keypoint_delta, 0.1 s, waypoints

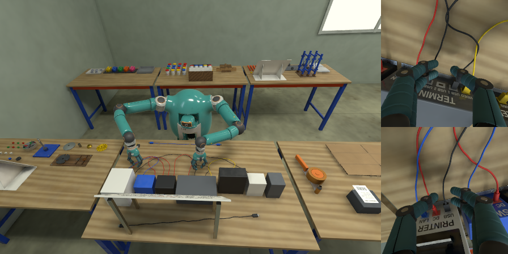R -440 1017 851, 0 99 -15, 97 -4 -25, 23, tips 0 -21 146, 12 19 146, -12 20 147. L 16 1018 811, -6 100 -3, 99 6 16, 23, tips 0 20 145, 12 -20 146, -12 -20 147. Base. Camera 1966, -3 63 78, 100 4 0

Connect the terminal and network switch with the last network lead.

R512500518502500509490500499t500500500i500500500m500500500 L519500520505500508499500492t500500500i500500500m500500500 B500501500
